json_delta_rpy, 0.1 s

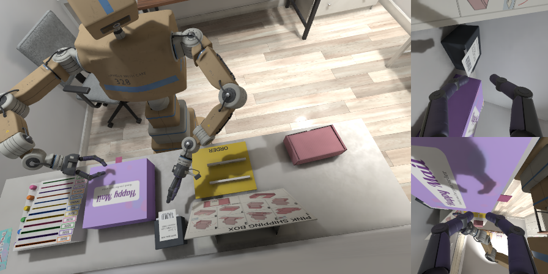R 465 -175 976, 1 71 -70, -99 -8 -8, 22, tips 0 -19 146, 0 19 146. L 606 123 931, 85 -44 -30, 33 -1 94, 40, tips 0 28 146, 0 -29 147. Base. Camera 761 361 1767, -45 -8 -89, 5 99 -12

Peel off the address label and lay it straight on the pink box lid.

{"right": {"position": {"x": 0.4, "y": -0.2, "z": -0.2}, "grip": 0.18}, "left": {"position": {"x": 2.5, "y": -4.1, "z": -12.0}, "rotation": {"roll": 0.3, "pitch": -3.2, "yaw": 0.0}, "grip": 0.25, "thumb": {"thumb_x": 0.0, "thumb_y": -2.4, "thumb_z": 0.0}, "index": {"index_x": 0.0, "index_y": 2.5, "index_z": -0.5}}}
